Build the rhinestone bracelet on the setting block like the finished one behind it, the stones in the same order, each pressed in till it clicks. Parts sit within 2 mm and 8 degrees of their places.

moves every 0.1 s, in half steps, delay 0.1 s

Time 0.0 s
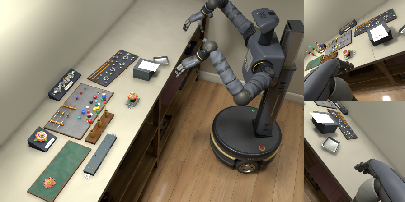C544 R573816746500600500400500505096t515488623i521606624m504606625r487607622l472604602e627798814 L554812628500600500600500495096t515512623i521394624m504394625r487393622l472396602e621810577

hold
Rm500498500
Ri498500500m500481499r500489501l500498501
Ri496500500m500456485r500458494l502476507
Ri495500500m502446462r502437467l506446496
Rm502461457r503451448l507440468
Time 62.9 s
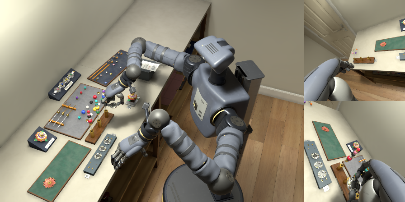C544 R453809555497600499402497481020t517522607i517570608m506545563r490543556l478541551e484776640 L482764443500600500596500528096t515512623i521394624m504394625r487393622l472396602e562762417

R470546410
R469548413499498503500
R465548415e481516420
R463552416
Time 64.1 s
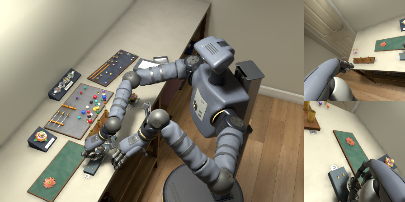C544 R432844502497600499402497479020t517522607i517570608m506545563r490543556l478541551e476792587 L482764443500600500596500528096t515512623i521394624m504394625r487393622l472396602e562762417

Re501506497
hold
hold
hold
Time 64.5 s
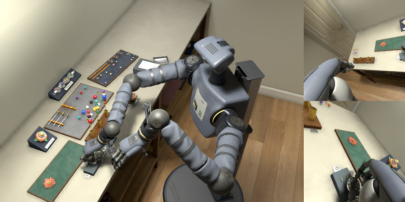C544 R431847501497600499402496479020t517522607i517570608m506545563r490543556l478541551e477794586 L482764444500600500596500528096t515512623i521394624m504394625r487393622l472396602e562762417

hold
R500510500
R500520500502500499500
R500522500
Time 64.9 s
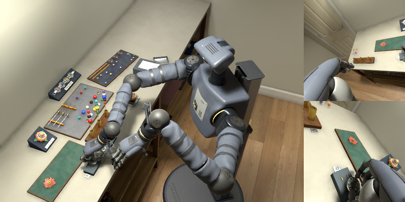C544 R431849501497600499402496479020t517522607i517570608m506545563r490543556l478541551e477794586 L482764443500600500596500528096t515512623i521394624m504394625r487393622l472396602e562762417

R500520500
R502518499
R500512500
hold
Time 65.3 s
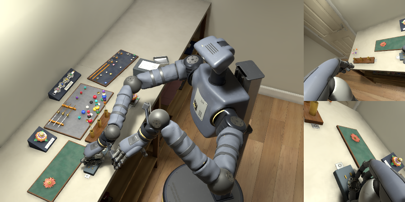C544 R431853501497600499402497479020t517522607i517570608m506545563r490543556l478541551e477796585 L482764443500600500596500528096t515512623i521394624m504394625r487393622l472396602e562762417

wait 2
Rt499502499i500497499
Rt500501500i500499500
Rt500498500i500502500
Rt500497500i500503500
Rt500496500i500504500
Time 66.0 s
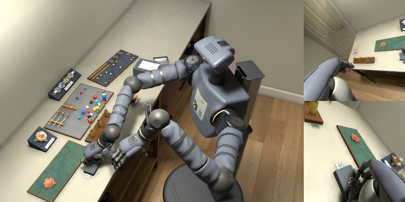C544 R431853501497600499402497479020t517522607i517570608m506545563r490543556l478541551e478797585 L482764443500600500596500528096t515512623i521394624m504394625r487393622l472396602e562762417

Rt500498500i500503500m500499505r500499502l501498502
Rm500498507r500498506l500498505
Rm500498507r500499504l500499504
R502496499m500500506r500497504l500500503
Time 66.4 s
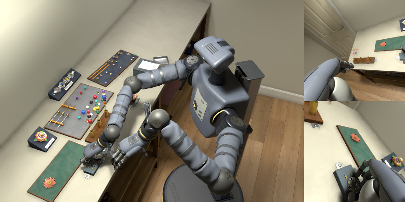C544 R431853501497600499402497479025t517519607i517574608m506543567r490542558l479540553e478797585 L482764443500600500596500528096t515512623i521394624m504394625r487393622l472396602e562762417

R502490499m500501504r500498504
R500482500i499500499m500501503l500500502
R499476503
R501478502r500500502l500500502
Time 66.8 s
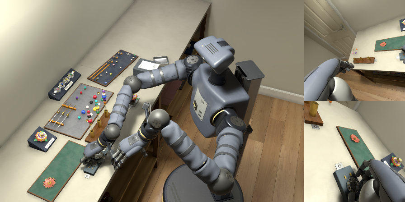C544 R431851501497600499402497479025t517519607i517574608m506544573r490539564l478540556e477796585 L482764443500600500596500528096t515512623i521394624m504394625r487393622l472396602e562762417

Rr500501502
Rl501500502
hold
hold
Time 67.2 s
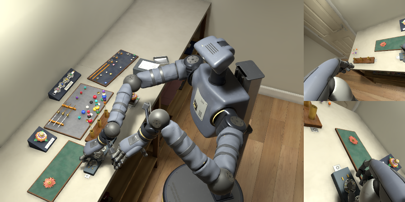C544 R431848501497600499402497479025t517519607i516575607m506544574r490540566l478539559e477795585 L482764443500600500596500528096t515512623i521394624m504394625r487393622l472396602e562762417

R503484505t500505499i501495500
R509466514
R518450531500502500500t500504500i501495500
R528440549500504500500i500496500e488464553
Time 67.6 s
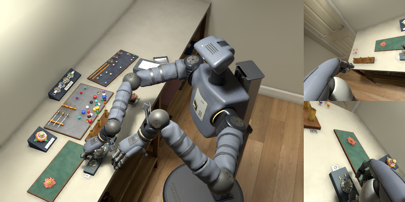C544 R432844503497600499402497479019t517523606i517570607m506544574r490540566l479539559e476793587 L482764443500600500596500528096t515512623i521394624m504394625r487393622l472396602e562762417

R537436567500506500500
R541436576500508500500t500503500
R542440582500508500500t500500499
R543446584502508499500t500502499i500496499m500500498r500500498l500500499
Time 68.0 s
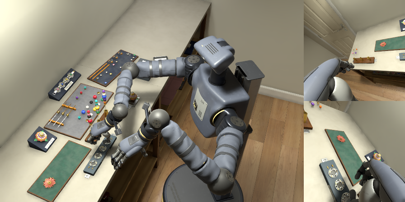C544 R440830517496600499401496484015t517525607i517567607m506544574r490540566l479539559e474786601 L482764444500600500596500528096t515512623i521394624m504394625r487393622l472396602e562762417

R542448586501508497500t500499500i500499500m500500501r500500499l500499500
R540450587501508497500t500503499i500498499m500500499r500500499l500500499
R538450591502510499500t501501501i500502501m500500501r500500501l500500501e514472575
R534452592502510499500e520470577 Le502500499
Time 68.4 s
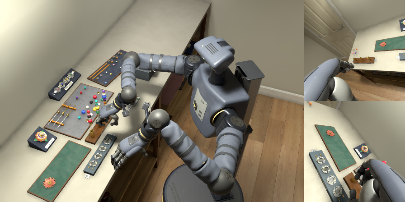C544 R449819536496600499401496490012t517527606i518565607m506544573r490540565l479539559e476782618 L482764443500600500596500528096t515512623i521394624m504394625r487393622l472396602e562762417

R533456595501510497500t500500501e527478583
R529458597501510497500e533480582
R523460598502510499500
R519464602502510499500
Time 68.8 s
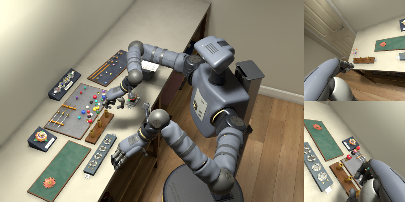C544 R456809557496600500400496497013t517527607i518567608m506544574r490540566l478539560e481777636 L482764443500600500596500528096t515512623i521394624m504394625r487393622l472396602e562762417

R515470604501510497500
R511474604499510498500
R504478605500512500500
R501484606502512499500
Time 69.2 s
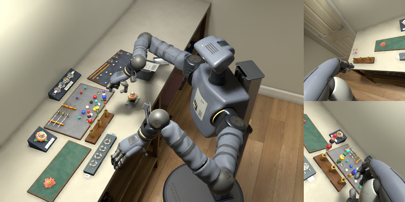C544 R459803580496600499400497505013t517527607i518567608m506544574r490540566l478539560e493775655 L482764444500600500596500528096t515512623i521394624m504394625r487393622l472396602e562762417

R496490606502512499500
R493494608500512500500
R490500607500512500500
R490504607500512500500
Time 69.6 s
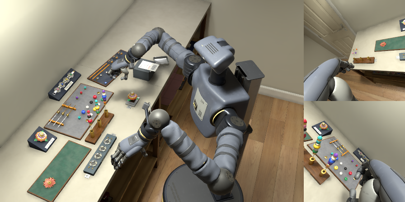C544 R458801603497600500401497514013t517527607i518567608m506544574r490540566l478539560e511777670 L482764443500600500596500528096t515512623i521394624m504394625r487393622l472396602e562762417

R487508606502512499500
R486512607502512499500
R485516605501512502500
R485518605501512502500
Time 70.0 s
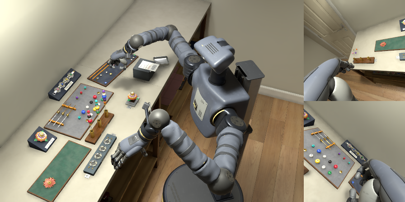C544 R455803627497600501403497523013t517527607i518567608m506544574r490540566l478539560e529778679 L482764443500600500596500528096t515512623i521394624m504394625r487393622l472396602e562762417

R484520604500512500500e554504516
R484524604500512500500e546506511
R483526602501512502500e542504508
R483528602501512502500e536500505
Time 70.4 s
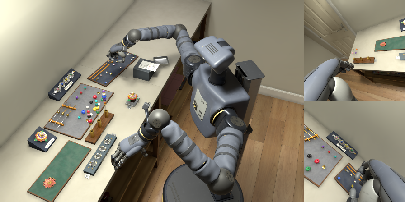C544 R451808650497600501405497532013t517527607i518567608m506544574r490540566l478539560e542779683 L482764444500600500596500528096t515512623i521394624m504394625r487393622l472396602e562762417

R485530601500512500500e526500503
R485534601500512500500e520502504
R484536599501512502500
R487538600501512502500
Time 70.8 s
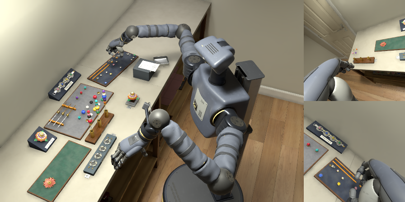C544 R447815672497600501408497540013t517527607i518567608m506544574r490540566l478539560e548779684 L482764444500600500596500528096t515512623i521394624m504394625r487393622l472396602e562762417

R487540597500512500500
R487544596502510499500
R487546596503510501500
R488550595501510502500
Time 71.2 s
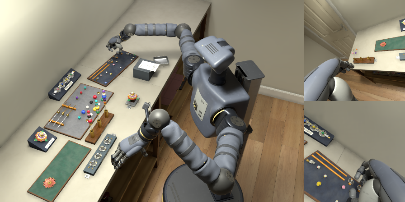C544 R444824694498600501412497547013t517527607i518567608m506544574r490540566l478539560e548778684 L482764444500600500596500528096t515512623i521394624m504394625r487393622l472396602e562762417

R489552592501510502500
R489554588500510500500
R489556579500508500500
R491556564501506502500
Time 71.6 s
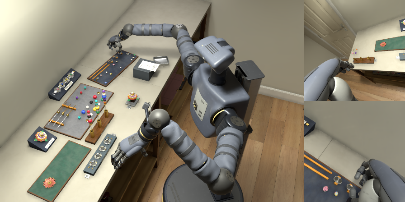C544 R442836714498600501416498554013t517527607i518567608m506544574r490540566l478539560e543779683 L482764444500600500596500528096t515512623i521394624m504394625r487393622l472396602e562762417

R494548543
R497534521
R500518509502502499500
hold
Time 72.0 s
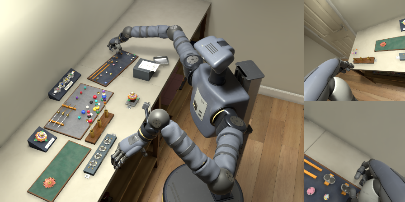C544 R441845723497600502417497555013t517527607i518567608m506544574r490540566l478539560e537780682 L482764444500600500596500528096t515512623i521394624m504394625r487393622l472396602e562762417

hold
hold
hold
R501504497498496501500
R503510496499494503500
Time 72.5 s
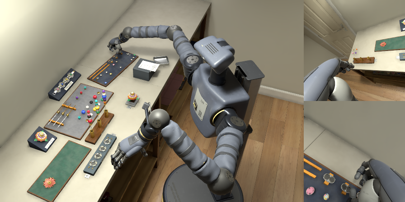C544 R441846723498600502417497556013t517527607i518567608m506544574r490540566l478539560e536780682 L482764444500600500596500528096t515512623i521394624m504394625r487393622l472396602e562762417

R504516498501494502500
R503520496
R501524497
R499526498
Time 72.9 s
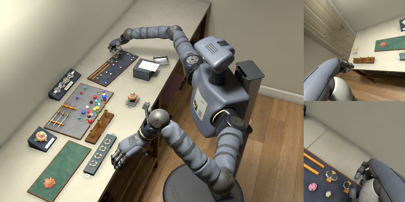C544 R442849722497600502415496553013t517527607i518567608m506544574r490540566l478539560e536780682 L482764444500600500596500528096t515512623i521394624m504394625r487393622l472396602e562762417

R500522500
R501518502
R501510502
hold
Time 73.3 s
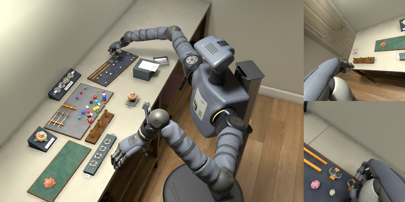C544 R441854722497600502415496553013t517527607i518567608m506544574r490540566l478539560e535781681 L482764444500600500596500528096t515512623i521394624m504394625r487393622l472396602e562762417

hold
Rt500504500i500496500
Rt500505500i500495500
Ri500495500
Ri501495500
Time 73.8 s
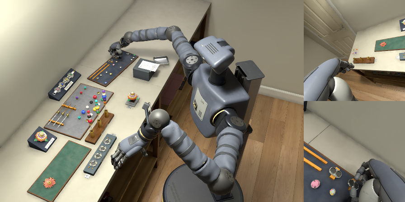C544 R442854722497600502415496553008t517530606i518564608m506544574r490540566l478539560e534781681 L482764444500600500596500528096t515512623i521394624m504394625r487393622l472396602e562762417

Ri501495500
Rt500498499i500499499
Rt500501499i500497498m500500499r500500498l501500499
Rt501502498m500500497r500500497l501500497
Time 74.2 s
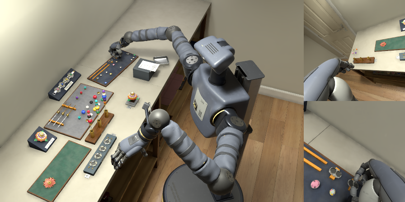C544 R442854722497600502415496553006t517531607i518560608m507544574r490540566l478539560e534781681 L482764443500600500596500528096t515512623i521394624m504394625r487393622l472396602e562762417

Rt501504499i501496499r500500497
R499500498500498500500i501495498m500500497r500500497l500500497
Rm500500497r500500497
Rm500500497r500500497l500500498
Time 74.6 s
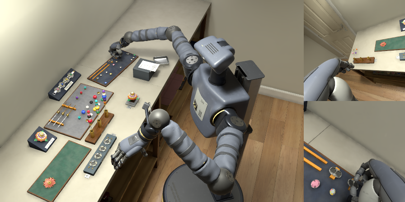C544 R442854722497600502415496552006t518531606i518560608m507544571r490540563l479539557e534781681 L482764444500600500596500528096t515512623i521394624m504394625r487393622l472396602e562762417

Rm500500497r500500497l501501498
hold
R500496500m500500497r500501498l500501498
R500490500
